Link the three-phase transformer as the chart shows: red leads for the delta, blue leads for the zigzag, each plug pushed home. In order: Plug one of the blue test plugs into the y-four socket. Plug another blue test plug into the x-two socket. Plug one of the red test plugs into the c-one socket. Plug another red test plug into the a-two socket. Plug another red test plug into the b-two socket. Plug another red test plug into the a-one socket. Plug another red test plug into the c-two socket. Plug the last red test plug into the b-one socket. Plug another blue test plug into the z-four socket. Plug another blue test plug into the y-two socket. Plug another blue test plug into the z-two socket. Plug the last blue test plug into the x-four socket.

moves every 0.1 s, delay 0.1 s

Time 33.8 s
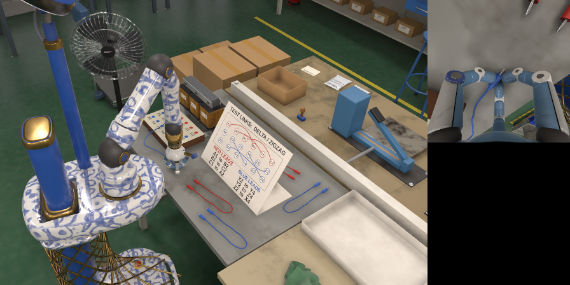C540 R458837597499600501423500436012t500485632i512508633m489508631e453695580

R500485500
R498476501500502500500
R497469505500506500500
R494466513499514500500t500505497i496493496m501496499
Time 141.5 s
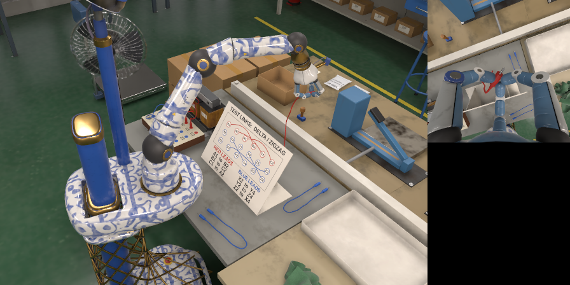C540 R593729590536592513479521405009t500485632i509507631m492508631e491684569

R501488496498494496500
R503474491495485490500
R506466485491478486500
R509468482488475484500
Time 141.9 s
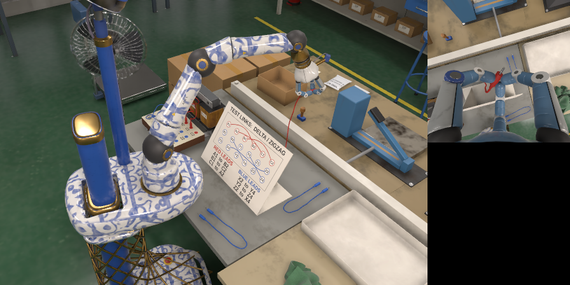C540 R594724589541590514490519402009t500485632i509507631m492508631e489682567

R514474478485473484500
R516480475482471484500
R515484472479471484500
R511487471476471485500
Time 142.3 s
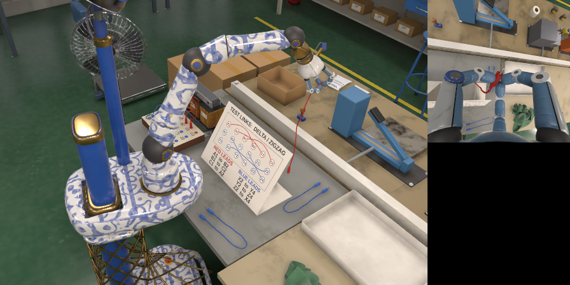C540 R599713580555582515530497405009t500485632i509507631m492508631e486678560

R504490469475471488500
R497492469474472490500
R488495468474473493500
R480497469474474495500
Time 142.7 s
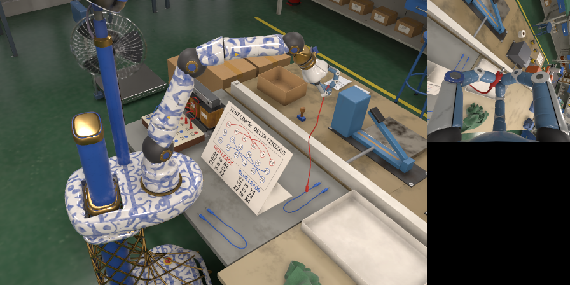C540 R602708568564576513562459433009t500485632i509507631m492508631e482674553

R473499470474476497500
R469500471475477499500
R465500473477479501500
R464500474479480501500
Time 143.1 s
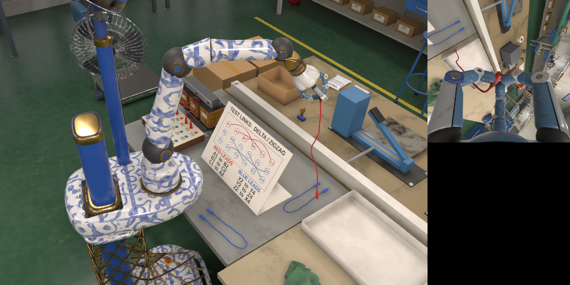C540 R591707555564576508575438477009t500485632i509508631m492508631e470669545

R461500475480481502500
R459500476480481503500
R459500476481482503500
R460500477481482503500
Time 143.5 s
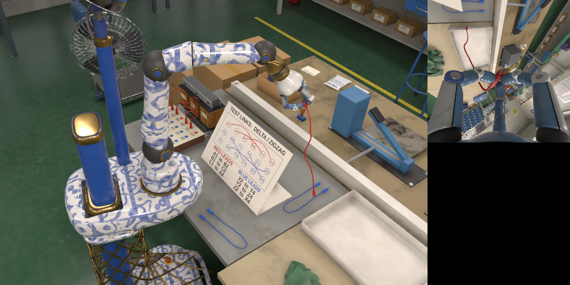C540 R575707545562578504577438518009t500485632i509507631m492508631e456667534

R461500478482482503500
R463500480484483503500e472505473
R469501483487486503500e478506477
R476501486489490503500e484506483
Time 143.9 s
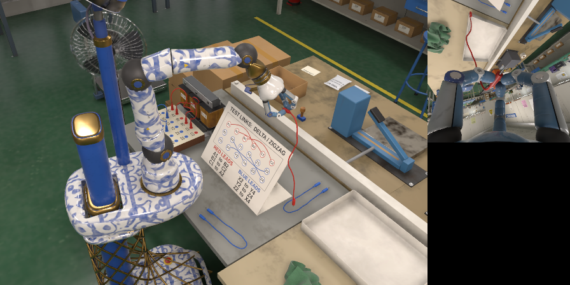C540 R558707535560580499567450555009t500485632i509507631m492508631e439669521

R483500490492493503500
R489499494495495502500
R494500496497497501500t500504498i498497498m501496498
Rt500503499i500498499m499497499
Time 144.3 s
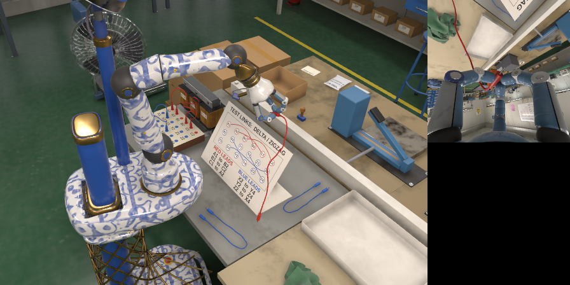C540 R551707531558581497562458566009t500485632i509507631m492508631e436670517

hold
hold
Rt500503498
B496501500
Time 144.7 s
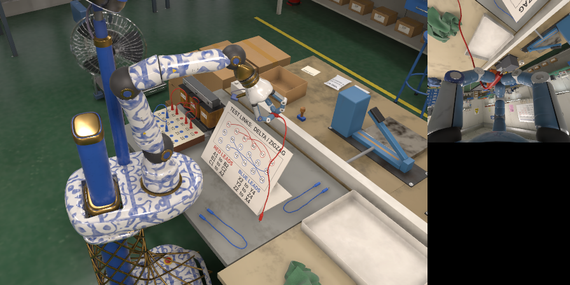C540 R551707530558582497562459567010t500484633i509508631m492508631e436671517

B487505500
B476509500
B465513500
B457515500
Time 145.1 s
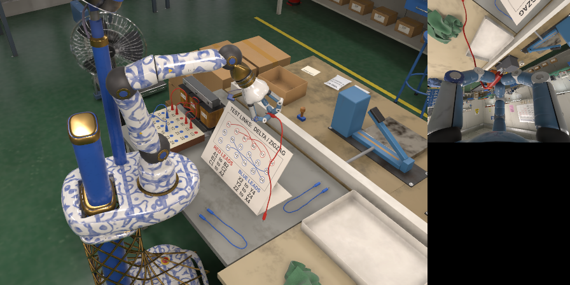C540 R546708531558582497562459567010t500484632i509508631m491508631e430671517

B452517500
B450518500
B452518500
B457516501
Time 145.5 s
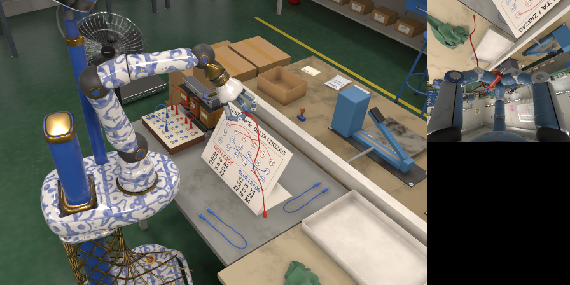C540 R522707532558582497562459567010t500484632i509508631m491508631e405671518

B464513501
B473509500
B485505500
hold
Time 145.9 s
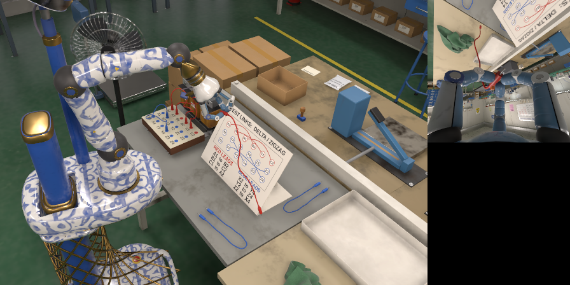C540 R509707532558581497562459567010t500484632i509508631m491508631e394671519

hold
hold
hold
hold
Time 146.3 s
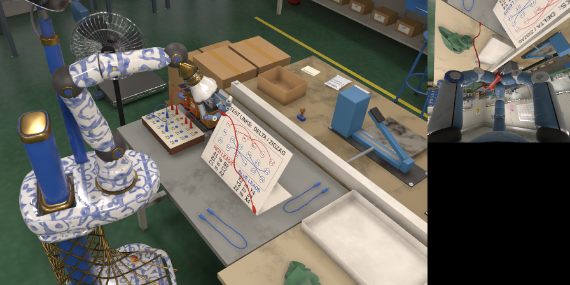C540 R508707532558582497562459567010t500484632i509508631m491508631e393671519

hold
hold
hold
R498500503500499501500
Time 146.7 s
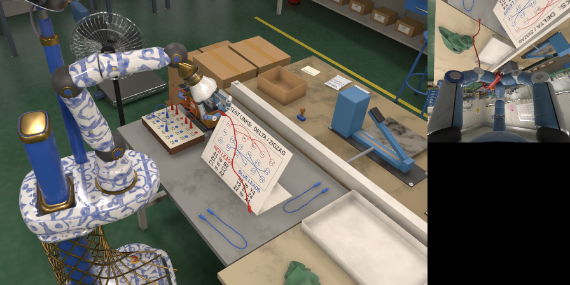C540 R508707532558582497562459567010t500484632i509508631m491508631e393671519

R496501506500498501500
R492502512500497502500
R489503517500496504500
R485504524500493505500
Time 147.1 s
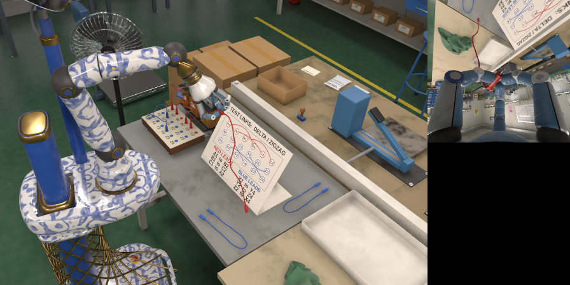C540 R506708535557582498561460568010t500484632i509508631m491508631e392671518

R482506530500492506500
R478508534500491507500m501498499
R477509536501491508500t500504497i499497498m502498498
R477510535502492507500i498497498m502497498
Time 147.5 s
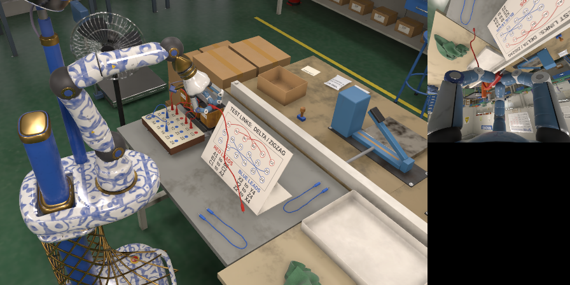C540 R498711547550587504557465575010t500484632i509508631m492508631e392671517

R478511535502493507500i498496498m502496498
R478513534503495507500t500504498
R479514532503496507500
R480515530503497506500
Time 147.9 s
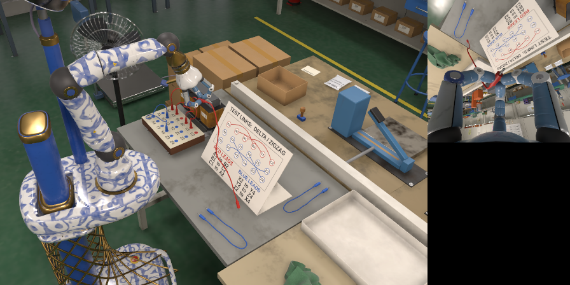C540 R489715561540591510552468579010t500484632i509507631m492508631e392671517

R482516528503498506500
R485519525503499506500
R487521522502499506500
R490523518501499505500
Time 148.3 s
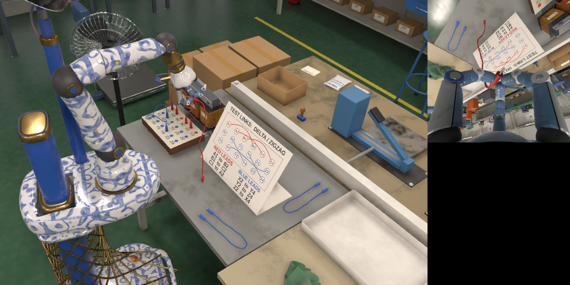C540 R481723573532593514553469579009t500484632i509507631m492508631e393670518

R494525516500499504500
R497528513499498503500
R498531513498495503500
R499534515496491503500
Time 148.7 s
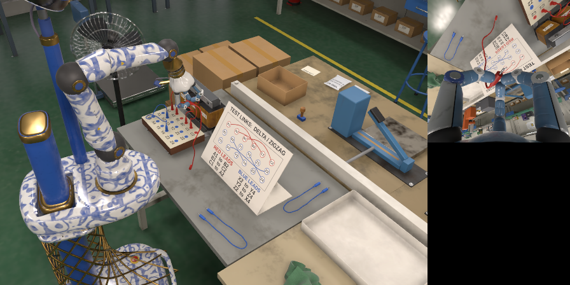C540 R478733580527595515553473580009t500484632i509507631m492508631e396669522

R499537517495487503500
R499539520495483502500
R498541522495479501500
R496542523495475501500
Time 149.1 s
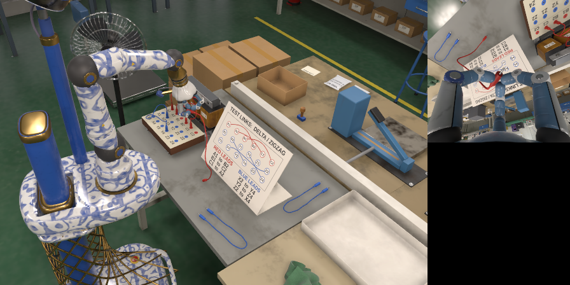C540 R477749587520597512540480590009t500484632i509507631m492508631e403667529

R494541523494472501500
R492540522493469501500
R490540522493466501500
R487538520493464502500
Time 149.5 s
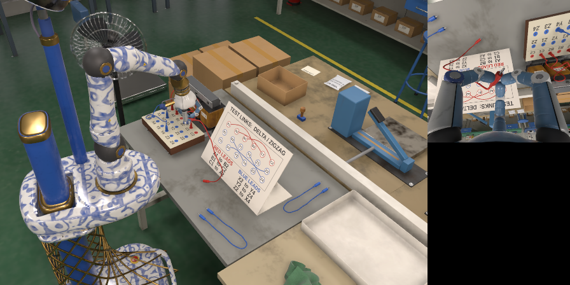C540 R475766596514599510502490599009t500484632i509507631m492508631e413667541

R484537518493462502500i497497498m501495498
R483535517494462502500
R481536516494461502500
R481536515495461502500
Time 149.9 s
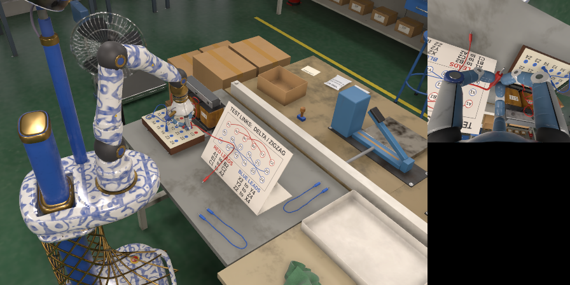C540 R468782604506600505451499587009t500484632i509507631m492508631e420669554

R480536514496461502500e512511529
R480537513497461502500e511512528
R479538511498462501500e513513527
R481538508499466501500e514513524
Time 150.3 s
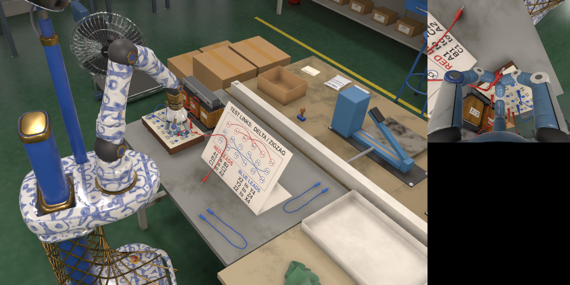C540 R460797610501600500412501548009t500484632i508507631m492507631e426674567

R482536506500470501500
R485533505500475500500
R488529504501480500500
R492523503501487500500
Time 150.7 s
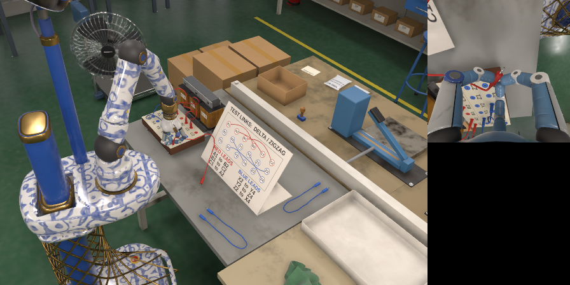C540 R453813613500600499400500505009t500484632i508507631m492507631e432680577

R495517501501492500500
R497511500
R499507500500499500500t500503498i501498499m499496498
hold
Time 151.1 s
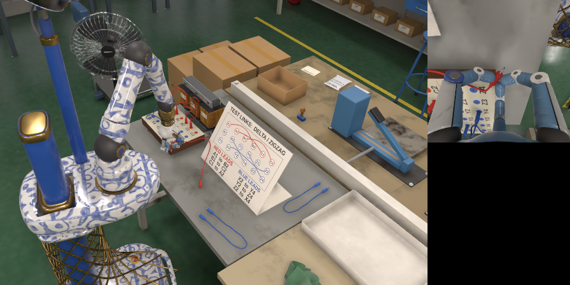C540 R450821614500600500400500491009t500484632i508507631m492507631e435684582

hold
Rm500498499
hold
hold
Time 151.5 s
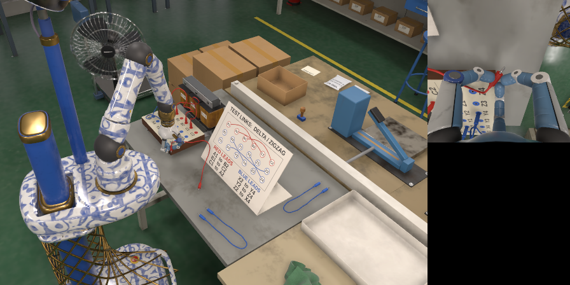C540 R450822614500600500400500491010t500484632i509508630m491507631e435685583

R500504500
R499508500
R499511500
R499511500
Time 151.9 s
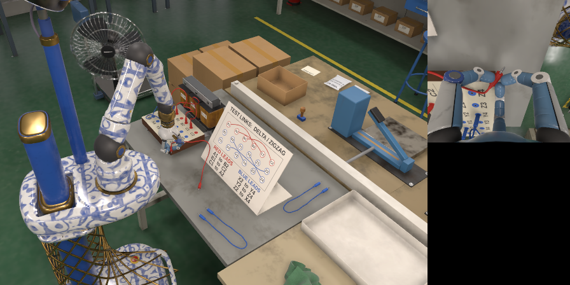C540 R450823614500600500400500491010t500484632i509508631m491507631e436686584

R499510500
R499509501
R500508502500494499500t500503499m502497499
R500507504500486499500i499499500
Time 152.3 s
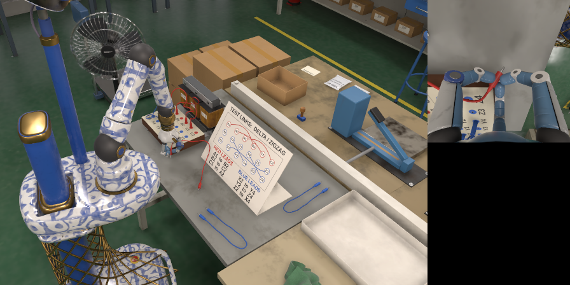C540 R449828614500600500400500490009t500485632i509506630m491507631e437689588

R500504505500481500500t500503499
R500502506500481500500t500504498i499499499m503497498
R499501506500485500500t500506497i498499499
R498500504500491500500
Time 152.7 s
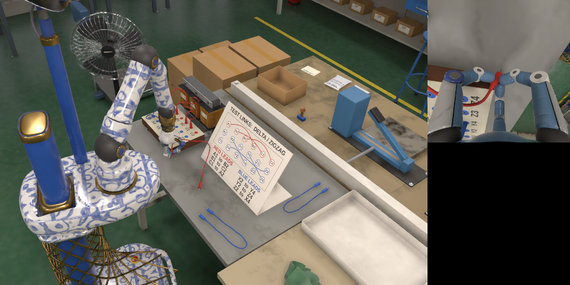C540 R450830615500600500405500469008t500484633i508505630m492507631e439691588

R499498501500496500500t500506497i497498499m503497498
R500495498i496497497
R499488497
R500480496m504497497
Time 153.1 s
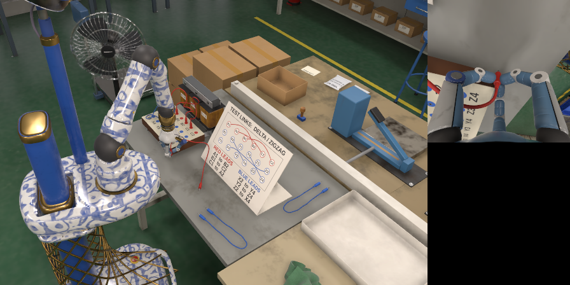C540 R450829616500600500408500461007t500486632i509506631m492507631e439690588

R501470496e489480478
R502463499500502500500e486477474
R507461508501507499500
R515465518502513497500
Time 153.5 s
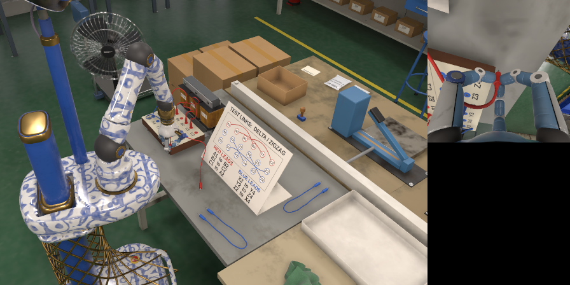C540 R450818615501600500407501462007t500486632i509506631m492507631e435683579

R525473529504521496500
R532482538506528495500
R538491544508533495500i496497497m504498498
R539499546509534494500
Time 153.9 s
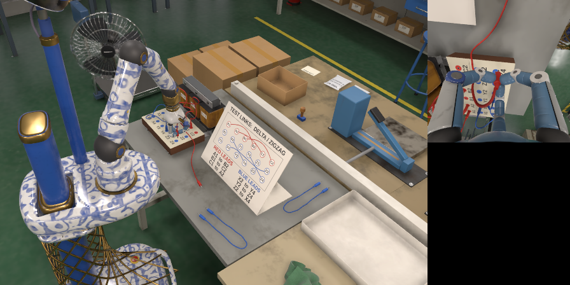C540 R460806626507600505401507490007t500486632i509506631m492507631e432680577

R537508543509531495500
R531515537509526495500
R523520527508519496500
R515520517505512497500
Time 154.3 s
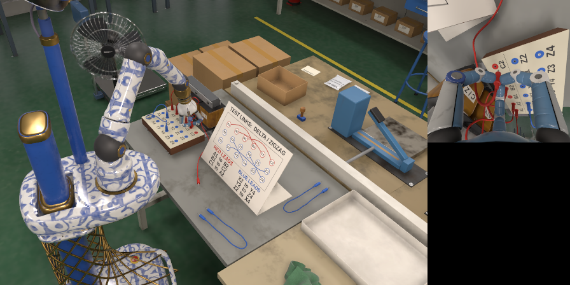C540 R475809644517598510407512534007t500486632i509506631m492507631e433689589

R507517507503506499500
R502511502t500505497i496497498m504495497
R500506500
hold
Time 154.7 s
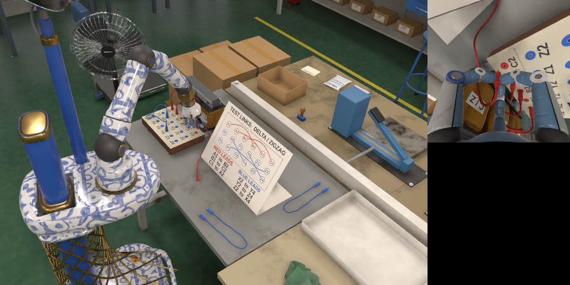C540 R479815648520597513412512545007t500486632i509506631m492507631e435694595

hold
hold
hold
R499501499498500504500e503503502
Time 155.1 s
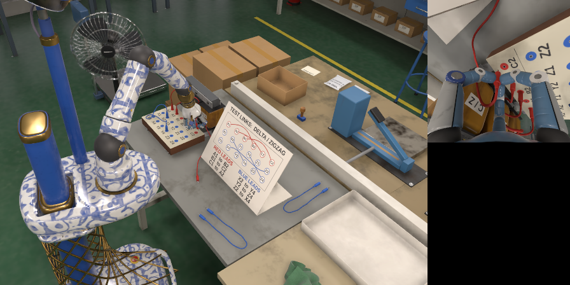C540 R479816648520597513412512545007t500486632i509506631m492507631e435695595

R499502499495500508500
R499504500492500511500
R498505500492500512500
R498506500494500510500
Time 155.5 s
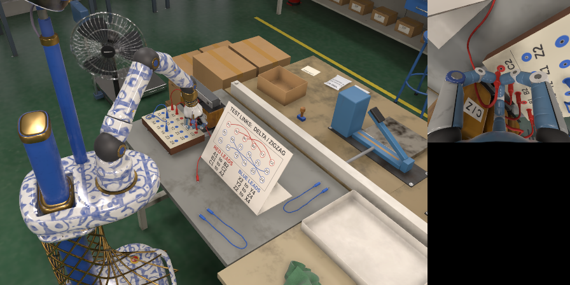C540 R478817648508600505411505545007t500486632i509506631m492507631e438697596

R499506500497500505500
R500505500498500502500
R500504499498500501500t500505498i497498498m503496498
Rt500505497i496497497m504496497
